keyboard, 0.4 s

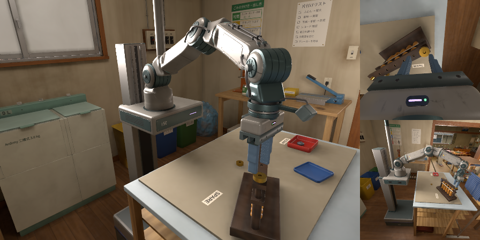R 177 274 452, 0 100 0, -74 0 -68, 46. Base. Camera 489, -1 33 94, 100 4 0

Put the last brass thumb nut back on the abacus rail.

> d13 r12 w90 q36
